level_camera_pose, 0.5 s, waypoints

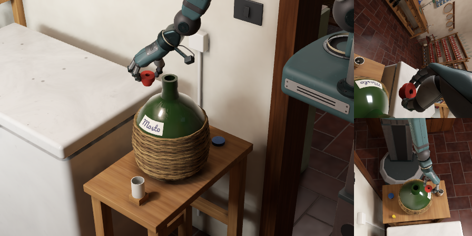R -103 880 1546, -7 90 43, -98 3 -22, 39, tips 15 19 124, 21 73 125, 4 73 125. Camera 1958, -1 56 83, 100 2 0
R474720636493590543402503478039t500500500i500500500m500500500

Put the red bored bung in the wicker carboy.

R488715647508596528400506506024t502515497i500491498m500496499
